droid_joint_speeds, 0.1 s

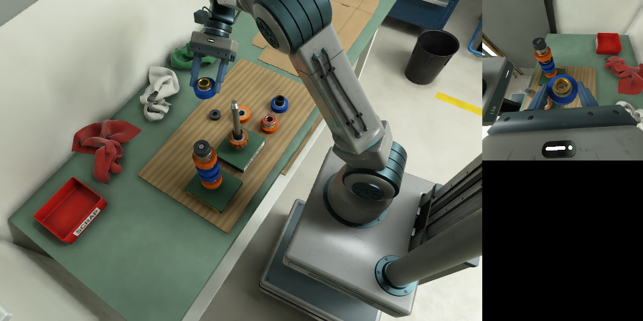R joints -2 31 -38 98 53 99 36, 509 -50 1075, -7 77 -64, 100 8 -1, 56. Torso joints 509. Base. Camera 142 404 1693, 26 -42 -87, -89 -44 -6

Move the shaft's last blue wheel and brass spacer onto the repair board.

[0.14, 0.42, 0.17, -0.03, 0.23, -0.26, -0.28, 0.58, 0.000, 0.000, 0.000, 0.00]
